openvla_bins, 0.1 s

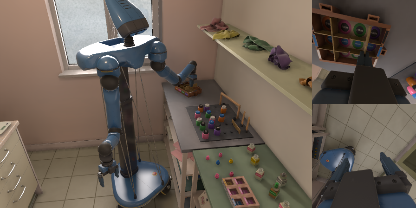R -275 448 1346, 2 90 44, -70 33 -63, 94. L 360 -190 2307, 1 87 50, 54 41 -73, 3. Base. Camera 1947, -2 -87 -50

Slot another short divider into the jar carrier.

128 128 128 128 128 128 255 128 129 129 128 128 128 0 128 128 128
